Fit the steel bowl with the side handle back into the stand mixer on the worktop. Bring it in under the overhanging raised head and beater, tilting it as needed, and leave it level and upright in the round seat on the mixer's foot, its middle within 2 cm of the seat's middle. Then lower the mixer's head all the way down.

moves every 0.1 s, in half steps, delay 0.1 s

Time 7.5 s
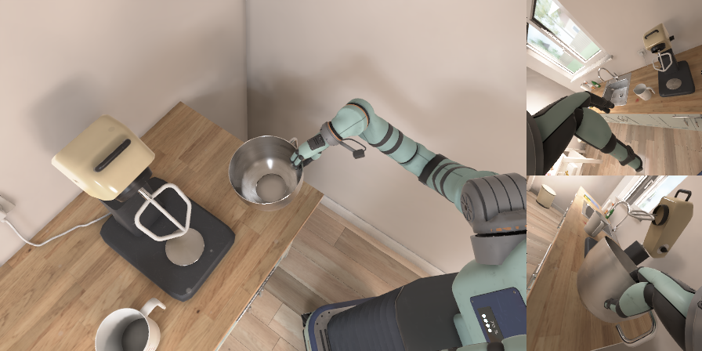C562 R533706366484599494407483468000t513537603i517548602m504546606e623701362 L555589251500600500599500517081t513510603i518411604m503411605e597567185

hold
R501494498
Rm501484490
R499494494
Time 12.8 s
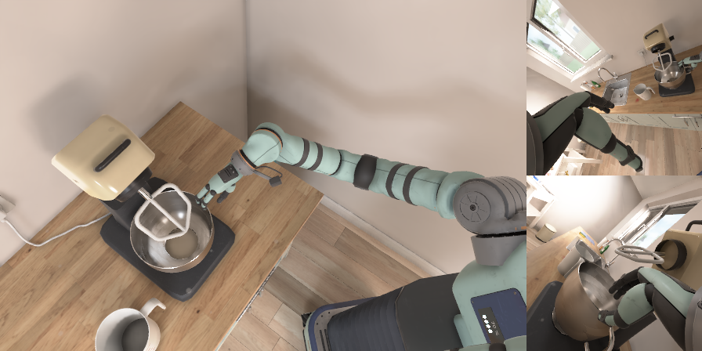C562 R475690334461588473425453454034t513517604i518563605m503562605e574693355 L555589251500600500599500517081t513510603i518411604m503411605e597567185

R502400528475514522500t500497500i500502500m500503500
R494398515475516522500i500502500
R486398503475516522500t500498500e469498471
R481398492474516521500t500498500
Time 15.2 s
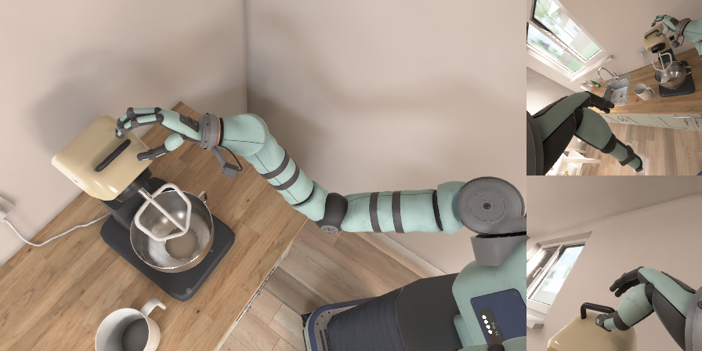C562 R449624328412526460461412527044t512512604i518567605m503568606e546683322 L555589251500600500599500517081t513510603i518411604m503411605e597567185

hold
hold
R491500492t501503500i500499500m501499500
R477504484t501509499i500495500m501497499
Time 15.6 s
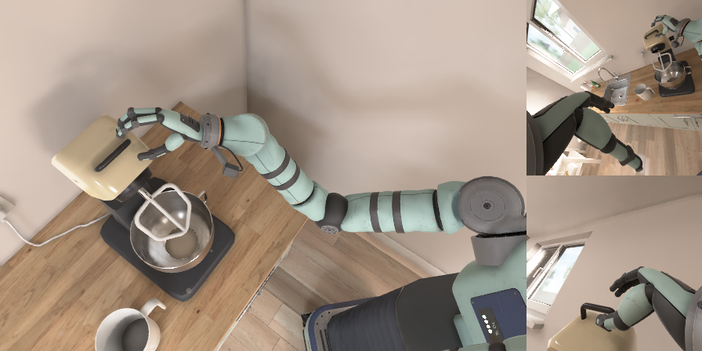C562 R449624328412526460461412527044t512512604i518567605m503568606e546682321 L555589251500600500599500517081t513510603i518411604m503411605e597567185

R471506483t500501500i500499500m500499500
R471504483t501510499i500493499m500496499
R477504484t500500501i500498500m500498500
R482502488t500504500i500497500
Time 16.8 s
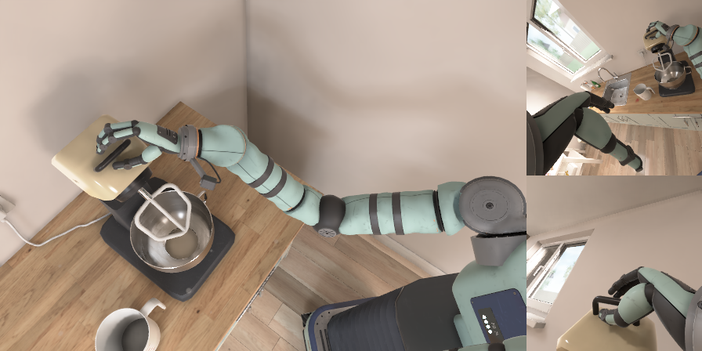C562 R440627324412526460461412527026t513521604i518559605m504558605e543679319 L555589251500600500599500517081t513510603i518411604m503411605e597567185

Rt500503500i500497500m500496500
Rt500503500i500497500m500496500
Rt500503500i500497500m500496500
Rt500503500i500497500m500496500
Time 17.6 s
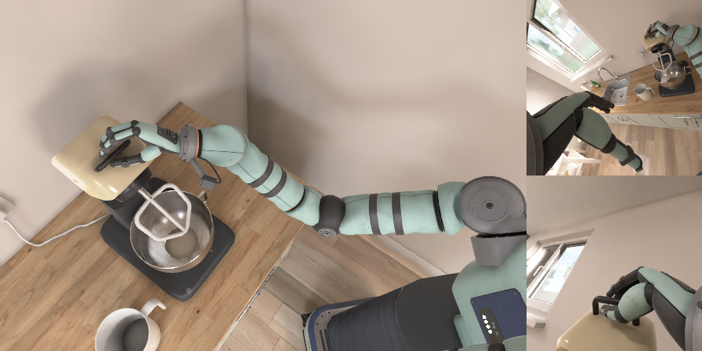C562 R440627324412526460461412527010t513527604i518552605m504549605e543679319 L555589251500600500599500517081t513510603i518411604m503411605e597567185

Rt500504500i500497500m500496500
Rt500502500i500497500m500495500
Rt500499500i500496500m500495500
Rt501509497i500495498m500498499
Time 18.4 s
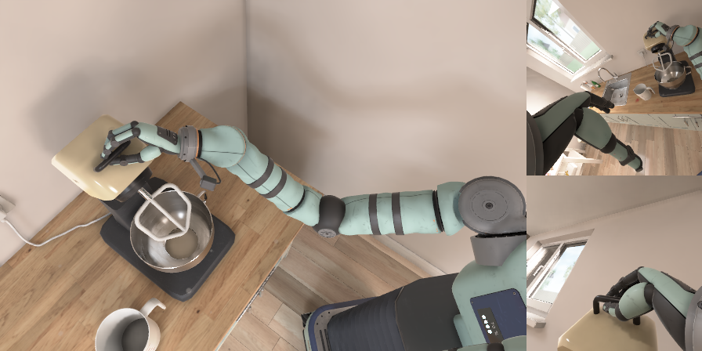C562 R441628323412526460462412527000t512534603i517551605m504542603e544680318 L555589251500600500599500517081t513510603i518411604m503411605e597567185

R549534463504500505500t502514495i500484494m500497499e535556485
R557542459504498505500t503515493i499480491m500495497
R557548459504498505500t503518491i499478490
R552552463504500505500t504522489i500478490m501496498
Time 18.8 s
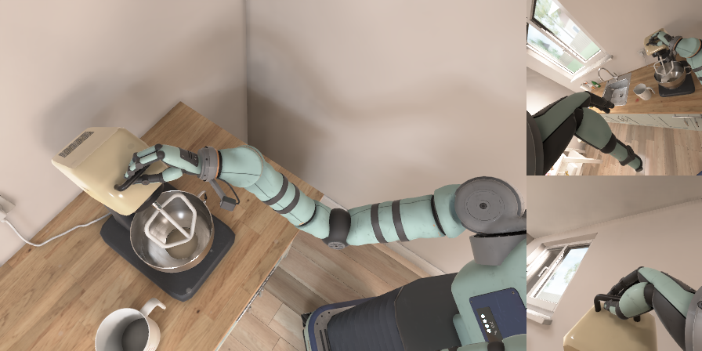C562 R451638316411524461465410524000t512535603i513549604m503539602e553693313 L555589251500600500599500517081t513510603i518411604m503411605e598567185

R550554466504500505500t504524487i503478490m501496498
R550554466504498505500t504524486i502478489m501495497
R550556466504498505500t503524487m500494497e559546502
R549558468503498507500t503523487
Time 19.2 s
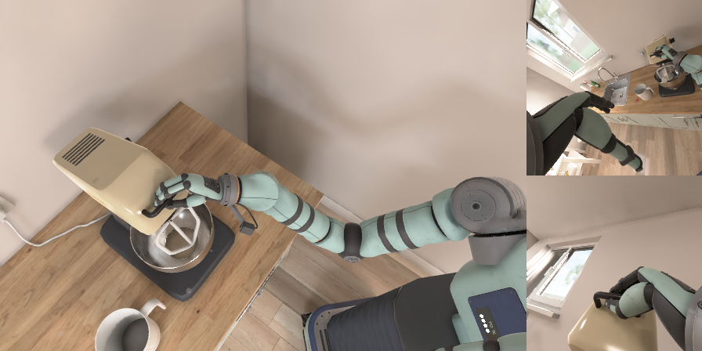C562 R459652310410522462468408522000t513538602i517546604m504539602e565704310 L554589251500600500599500517081t513510603i518411604m503411605e598567185

R545560470503498507500
R541560472505498506500i500479489
R537560474505498506500
R535560478504498505500e545516572
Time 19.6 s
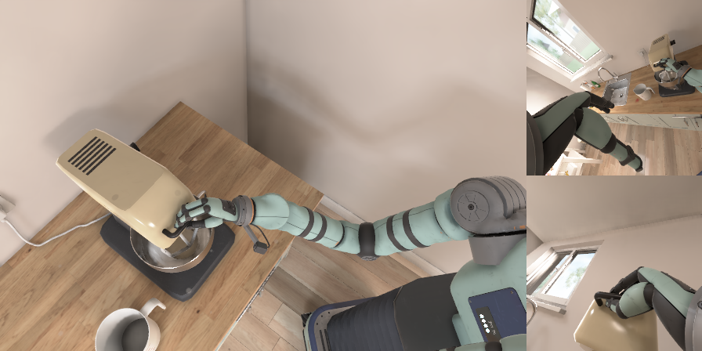C562 R466666305409519463472406520000t512539602i517546604m503538602e578711316 L554589251500600500599500517081t513510603i518411604m503411605e598567185

R528550483502498504500e535510548 L508496496
R522538486e523510484
R518530488503498502500
R518528488
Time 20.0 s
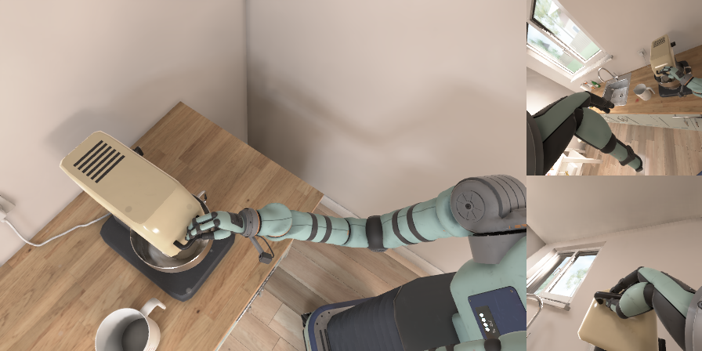C562 R468677303409518462474405518000t512539602i517545604m503538602e583714316 L555589251500600500599500517081t513510603i518411604m503411605e598567185

R517524490501500503500
R516518491501500503500
R514506493
Rt504519489i499477487m501495497
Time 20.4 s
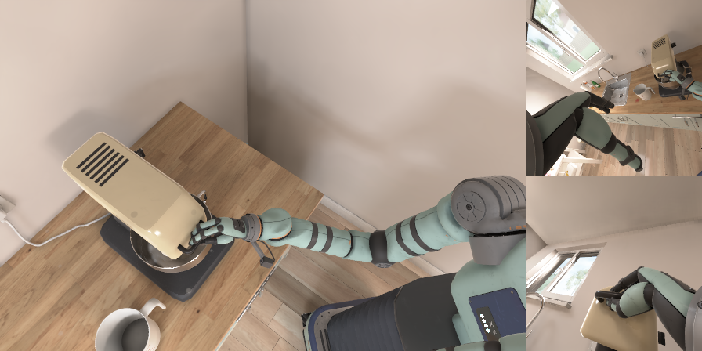C562 R469681303409517463475405518000t513541601i517548605m503538602e585714310 L555589251500600500599500517081t513510603i518411604m503411605e598567185

Rt504522486i499478489
hold
Rt503517490i499483492m501496498
Rt501505498i499493498m500499500
Rt500498501i499500500m500501501
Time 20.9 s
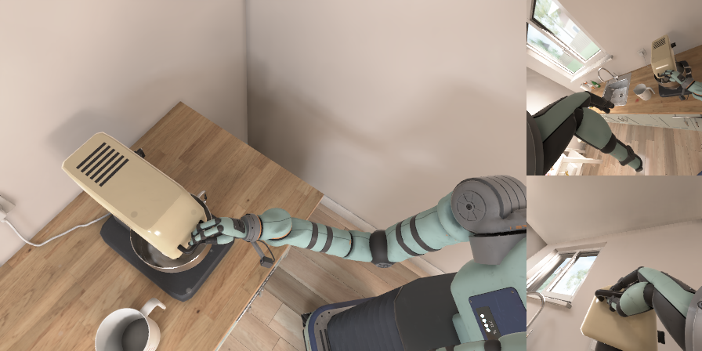C562 R469682303409517463475405518000t513543600i518549605m504537601e585714310 L554589251500600500599500517081t513510603i518411604m503411605e598567185

Rt499497500i500500499m499502500
R510496492t499497500i500499499m499504500
Rt499497500i500498499m499504500
Rt499492501i500501499m499509501
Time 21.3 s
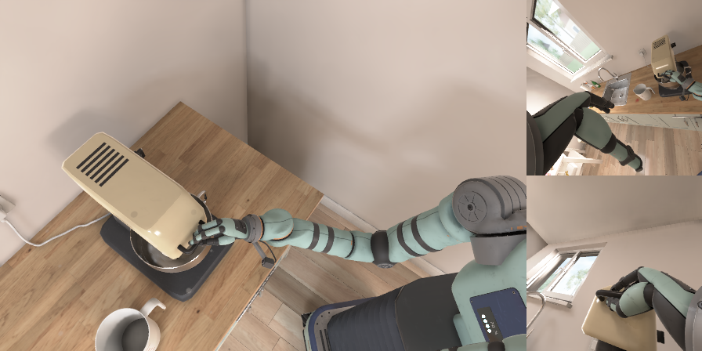C562 R470682303409517463475405518000t513541601i517554606m503538601e585714310 L555589251500600500599500517081t513510603i518411604m503411605e598567185

Rt499486503i501505499m499513503
Rt499485503i501506499m499512503
Rm501510503
Rt500494501i501503499
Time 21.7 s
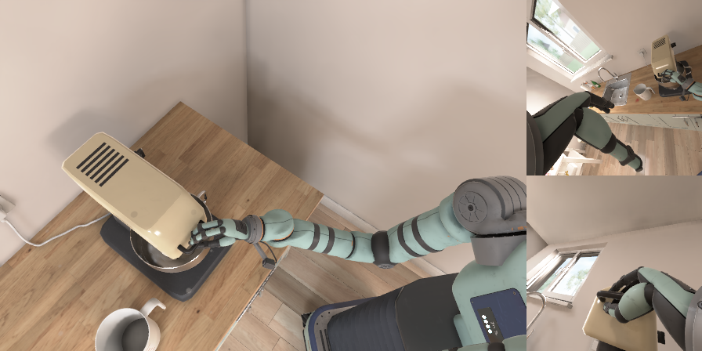C562 R471682302409517462475405517015t512528603i518559605m502551604e586714310 L555589251500600500599500517081t513510603i518411604m503411605e597567185

Rt500496501i500499500m501504501
R504496501t501495501i500499501m500504501
R522492503i500498500m500504500
R543484505t500496500i500499500m500504500e536512544
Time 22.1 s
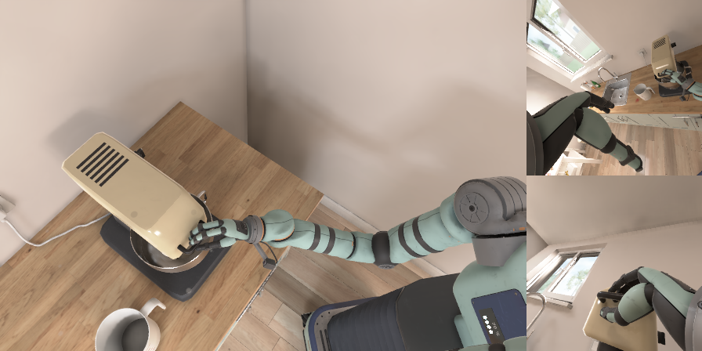C562 R471682302409517462475405518024t513522604i518560605m503557605e587715311 L555589251500600500599500517081t513510603i518411604m503411605e597567185

R556476507501498498500t500496500i500502500m500504500e543510575
R555464504502496497500i500502500m500502500e535498609
R536452498502494497500t500495500i500505500m500505500e501458670
R516450491503490492500e467422683
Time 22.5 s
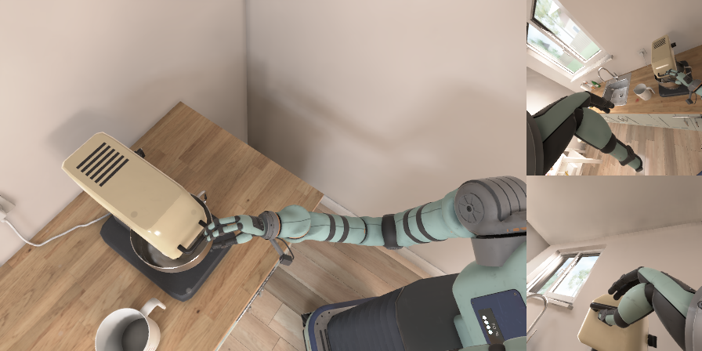C562 R482676303410519461473405516031t513518604i518561605m503561605e593712337 L555589251500600500599500517081t513510603i518411604m503411605e597567185

R504452491503490488500t500499500i500501500m500501500e455410641
R496442488506488487500t500497500i500503500m500503500e446398611
R495426482508486484500t500499500i500501500m500501500
R498428482508488484500t500496500i500504500m500504500
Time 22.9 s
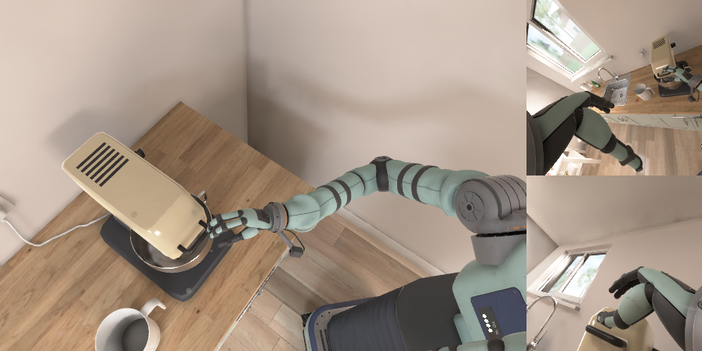C562 R482665301415528455463407510038t512515604i518564605m503565605e581689364 L555589251500600500599500517081t513510603i518411604m503411605e597567185

R500444486506490487500
R503464492
hold
R503494499500498500500
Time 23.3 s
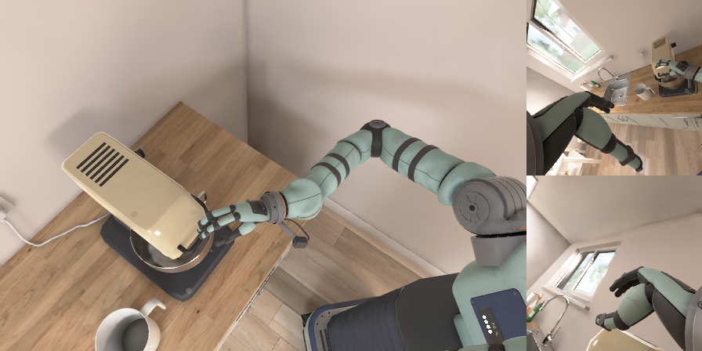C562 R482655298421536451456410505044t512512604i518567605m503568605e576677370 L555589251500600500599500517081t513510603i518411604m503411605e597567185

hold
L502498497
hold
hold
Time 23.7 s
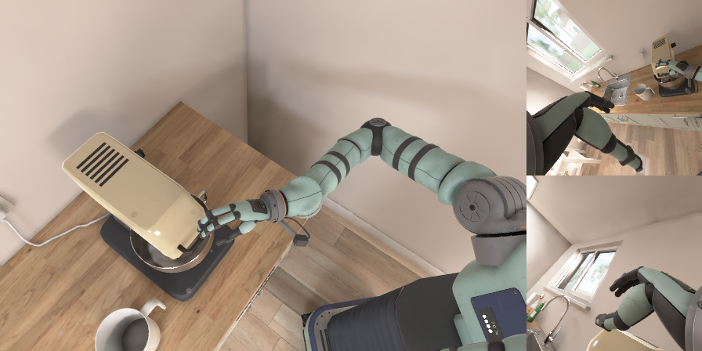C562 R482655299421537451456410504044t512511604i518568605m503568605e576677370 L555589251500600500599500517081t513510603i518411604m503411605e597567185

hold
hold
hold
hold
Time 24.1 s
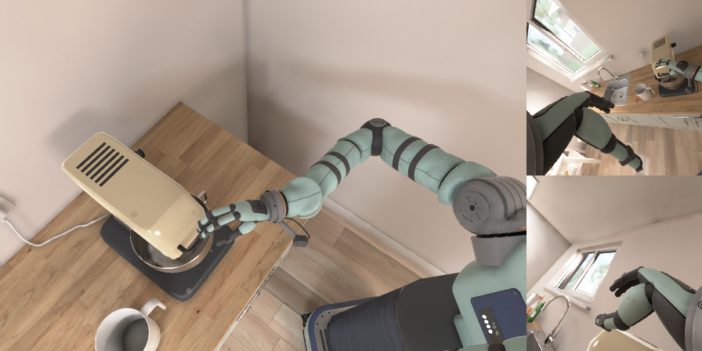C562 R482655298421536451456410504044t512511604i518568605m503568605e576677370 L555589251500600500599500517081t513510603i518411604m503411605e597567185

hold
hold
hold
hold
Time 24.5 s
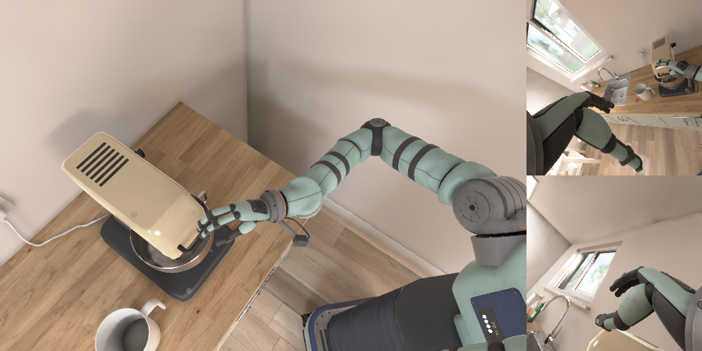C562 R482655298421536451456410504044t512511604i518568605m503568605e576677370 L555589251500600500599500517081t513510603i518411604m503411605e597567185

done
